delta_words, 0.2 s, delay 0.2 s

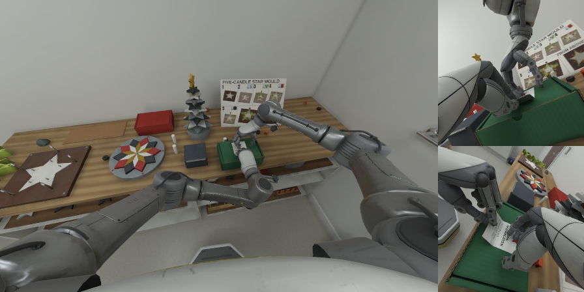R 142 607 514, 7 99 -8, -100 6 -6, 48, tips 13 18 134, 25 83 135, 6 80 133, -11 82 131. L 121 597 450, -11 70 70, 25 70 -66, 0, tips 17 -40 134, 19 -52 134, 7 -48 68, -11 -47 61. Base. Head -6 50. Camera 698, 0 77 64, 100 0 0

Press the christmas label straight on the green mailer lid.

R right 5 down 19 near 1 tipnear 1 tipright 3 open 8t500500500i500502502m499514506r499507501 L right 1 up 3 near 3 tipaway 0t500501499i500498500m500500500r500500500 B500500500 E500500
